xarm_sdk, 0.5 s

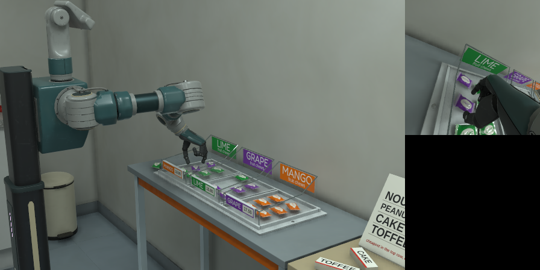R 577 47 45, 0 1 -100, 91 -40 0, 27, tips 14 18 124, 15 77 125, 6 44 74, -10 40 66, -21 39 59. Base. Camera -481 -1747 713, 50 82 -26, 85 -52 -1
arm.set_servo_cartesian([577.3, 47.0, 44.6, -179.9, -0.3, 66.1])
arm.set_gripper_position(243)
arm.move_thumb(14.4, 17.6, 124.1)
arm.move_index(15.0, 76.7, 125.0)
arm.move_middle(5.8, 43.5, 73.7)
arm.move_ring(-9.9, 40.3, 66.0)
arm.move_little(-21.1, 39.0, 59.4)
base.move(0.0, 0.0, 0.0)

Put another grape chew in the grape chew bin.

arm.set_servo_cartesian([577.5, 46.4, 32.9, -179.9, 0.1, 66.4])
arm.set_gripper_position(242)
arm.move_thumb(14.5, 17.4, 124.1)
arm.move_index(14.9, 76.7, 125.0)
arm.move_middle(5.8, 43.7, 73.3)
arm.move_ring(-10.1, 40.4, 65.7)
arm.move_little(-20.9, 39.0, 59.5)
base.move(0.0, -0.1, 0.0)
